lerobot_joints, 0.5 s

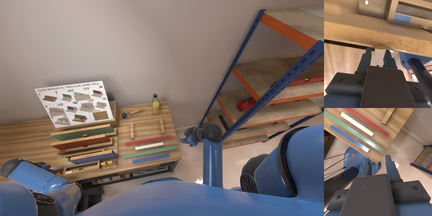R joints 9 -19 143 21 -107 -45, 345 -180 254, 30 30 -91, 71 -71 0, 36. L joints 62 19 74 0 -94 -60, 302 636 97, 0 0 -100, 4 -100 0, 32. Torso joints 814. Base. Camera 102 -11 918, 58 -9 -81, -15 -99 0
{"right_j1.pos": 8.9, "right_j2.pos": -19.2, "right_j3.pos": 142.8, "right_j4.pos": 21.1, "right_j5.pos": -107.0, "right_j6.pos": -44.6, "right_grip.pos": 38, "left_j1.pos": 62.3, "left_j2.pos": 19.5, "left_j3.pos": 74.2, "left_j4.pos": 0.2, "left_j5.pos": -93.5, "left_j6.pos": -60.2, "left_grip.pos": 34, "t1.pos": 814.2, "forward.pos": 0.0, "left.pos": 0.0, "turn_left.pos": 0.0}

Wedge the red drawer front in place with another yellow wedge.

{"right_j1.pos": 8.9, "right_j2.pos": -19.2, "right_j3.pos": 142.9, "right_j4.pos": 21.1, "right_j5.pos": -107.0, "right_j6.pos": -44.6, "right_grip.pos": 38, "left_j1.pos": 62.2, "left_j2.pos": 19.9, "left_j3.pos": 71.7, "left_j4.pos": 0.2, "left_j5.pos": -91.4, "left_j6.pos": -60.3, "left_grip.pos": 34, "t1.pos": 814.2, "forward.pos": 0.0, "left.pos": -0.1, "turn_left.pos": 0.0}
